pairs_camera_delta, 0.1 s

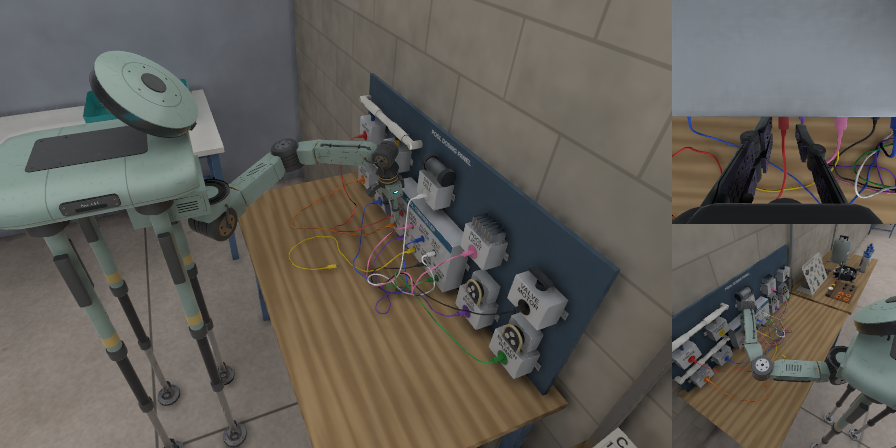R 204 -43 1510, 20 71 68, 36 59 -72, 30. Base. Camera 1072, 0 -77 -63

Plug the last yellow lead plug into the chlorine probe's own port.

position x=-31 y=-11 z=-23 rotation rx=+0.0 ry=+0.0 rz=+0.1 | base forward=+0 left=+0 turn_left=+0.0
